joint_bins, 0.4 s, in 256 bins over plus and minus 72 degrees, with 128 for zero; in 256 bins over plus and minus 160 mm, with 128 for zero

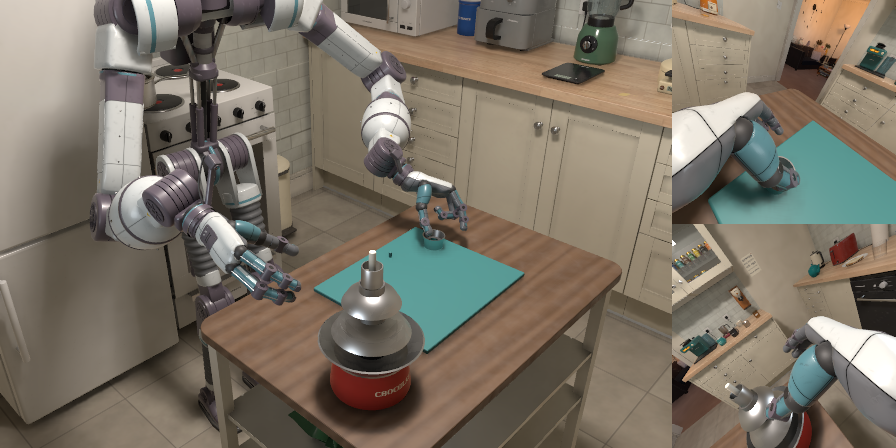R joints 23 20 10 107 36 -56 58, 760 -326 298, 55 69 -46, 78 -62 0, 100, tips 21 -3 153, 30 118 155, 6 118 155. L joints 16 54 -44 117 -16 -65 146, 594 303 69, 66 -33 -67, -45 -89 0, 50, tips 21 -10 154, 21 -105 155, 9 -55 93. Torso joints 562. Base. Camera 1543 -893 929, -66 57 -49, 66 75 -1

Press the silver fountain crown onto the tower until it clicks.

128 128 128 128 128 128 128 214 128 128 128 128 128 128 128 128 128 120 132 129 136 123 125 133 108 128 128 128 128 128 128 128 128 128 128 128 128 128
